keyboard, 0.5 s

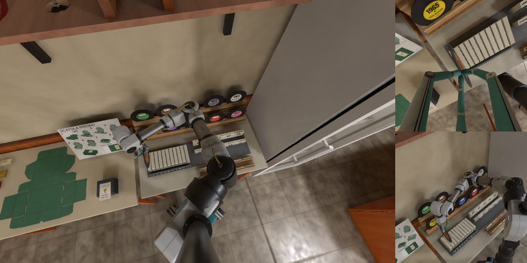R -364 1011 327, 3 100 1, 68 -2 -73, 0, tips 0 -4 198, 6 4 199, -4 3 199. Base. Head -49 64. Camera 1271, 0 90 43, 100 0 0

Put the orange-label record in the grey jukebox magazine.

> f10 w1 z25
